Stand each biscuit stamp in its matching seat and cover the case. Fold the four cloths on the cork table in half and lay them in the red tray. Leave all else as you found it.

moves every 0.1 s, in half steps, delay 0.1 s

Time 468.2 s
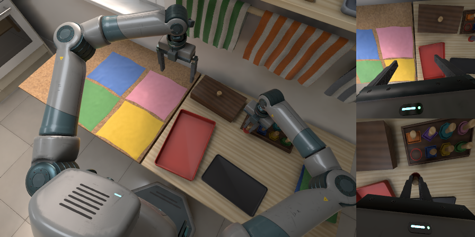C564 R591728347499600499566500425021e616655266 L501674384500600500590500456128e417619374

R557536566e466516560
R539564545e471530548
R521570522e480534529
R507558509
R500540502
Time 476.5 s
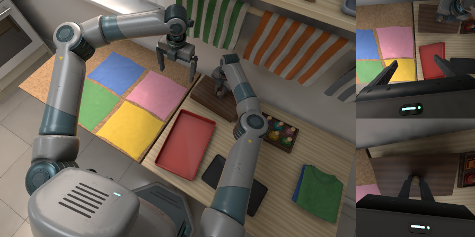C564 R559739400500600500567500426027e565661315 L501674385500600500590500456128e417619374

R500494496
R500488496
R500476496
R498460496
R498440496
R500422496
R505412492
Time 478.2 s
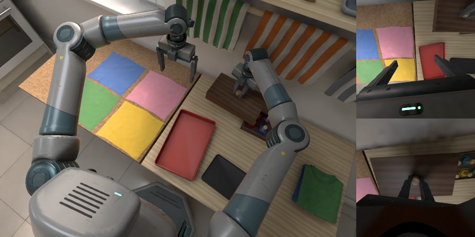C564 R580718387500600500569500428027e588649302 L501674385500600500590500456128e417619374

R572496447500496500500
R570496447
R570496447500496500500
R570494449
R570494449
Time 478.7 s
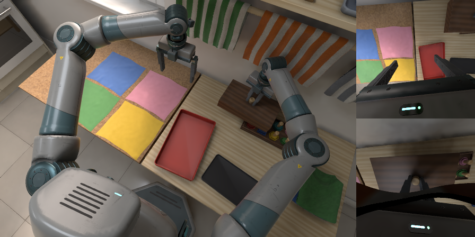C564 R595718376500600500571500430027e599649291 L501674384500600500590500456128e417619374

R570496449500498498500
R570496449
R570496449500496500500
R570494449
R570494449
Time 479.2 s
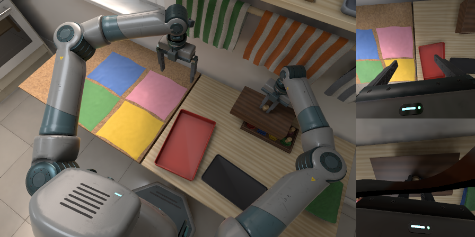C564 R610718366500600500572500431027e608649281 L501674384500600500590500456128e417619374

R570496451500498498500
R568504451500498498500
R561510454
R540518467500498500500
R521520481
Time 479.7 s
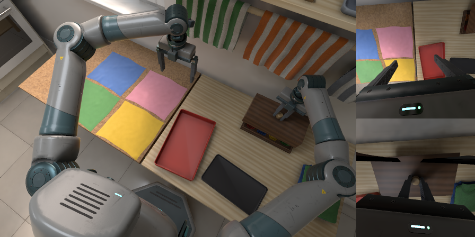C564 R625719356500600500573500432027e614650271 L501674384500600500590500456128e417619374

R504516494
hold
hold
R496494498
hold
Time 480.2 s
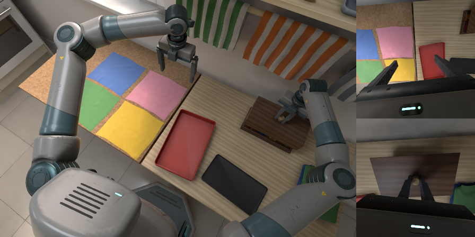C564 R627722355500600500574500433027e614652270 L501674385500600500590500456128e417619374

hold
R498500500
R498506500
R496514500
R496520500
R496526498
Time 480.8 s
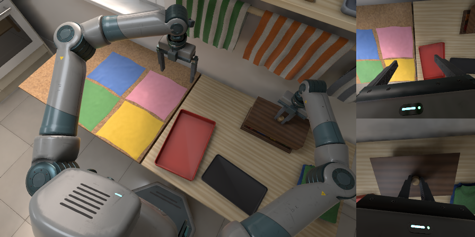C564 R627724355500600500574500433027e614653270 L501674384500600500590500456128e417619374

R496528498
R496530498
R496526500
R496520500
R498512500
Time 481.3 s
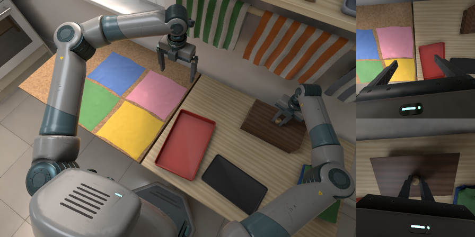C564 R627731355500600500574500433027e614656270 L501674384500600500590500456128e417619374

R498506498
hold
hold
hold
hold
hold
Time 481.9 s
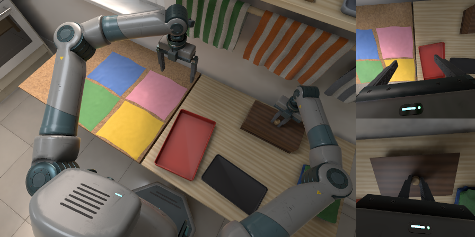C564 R627733355500600500574500433027e614657270 L501674384500600500590500456128e417619374

R496494500
R494492502
hold
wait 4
R498498498
R498500498
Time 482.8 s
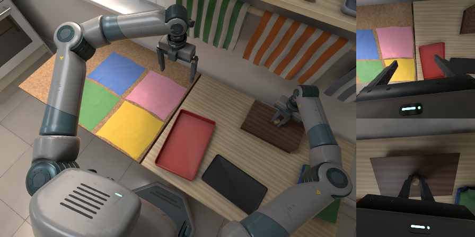C564 R627733355500600500574500433027e614657270 L501674384500600500590500456128e417619374

R498502498500498498500
R498502498
R496504498
R496504498
R496504498
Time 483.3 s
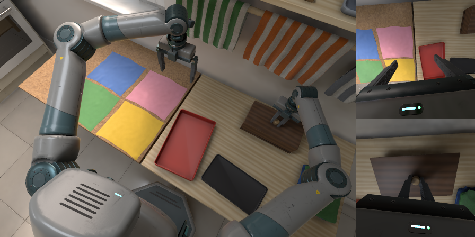C564 R627734355501600500574499433027e614658271 L501674384500600500590500456128e417619374

R498504498
R498504500
R498504500
R496504500
R496504498
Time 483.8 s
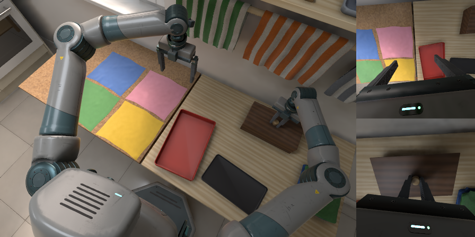C564 R627736355500600500574500433027e613659271 L501674384500600500590500456128e417619374

R496508498500500500500
R496508498
R496496498
hold
hold
hold
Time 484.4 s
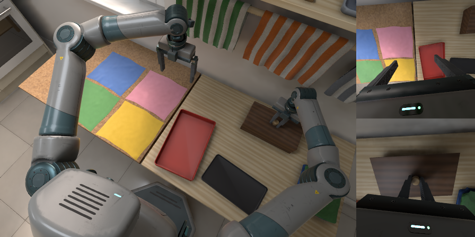C564 R627736355501600500574500433027e613659271 L501674384500600500590500456128e417619374

hold
hold
R496498500500500500525
hold
hold
hold
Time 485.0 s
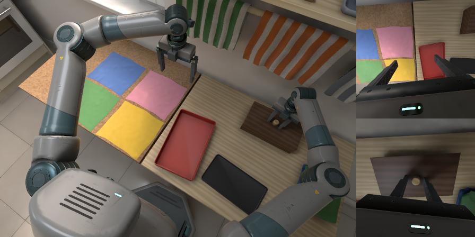C564 R626736355500600500574500433052e613659271 L501674384500600500590500456128e417619374

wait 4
R498498496
hold
hold
hold
R498470498
R496442498
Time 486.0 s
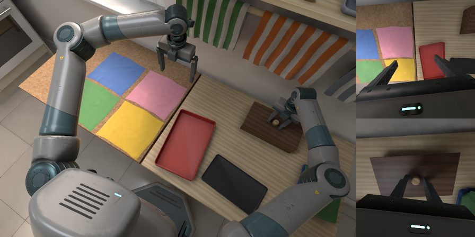C564 R627736355500600500574500433052e614659270 L501674384500600500590500456128e417619374

R486422493500496500500
R475422486500492500500
R467438480500490500500
R465454479500488500500
R473474484
